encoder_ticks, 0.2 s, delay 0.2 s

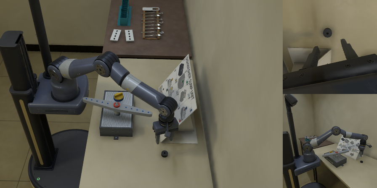R joints 33 66 34 -1 80 38, 603 -355 111, 0 -1 -100, -95 -32 0, 57. Torso joints 524. Base. Camera 482 -1328 1332, 0 73 -69, 100 1 2
2423,2794,2432,2040,2960,2484,57,524,0,0,2048

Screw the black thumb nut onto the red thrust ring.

2427,2870,2337,2048,2988,2502,57,524,0,0,2048
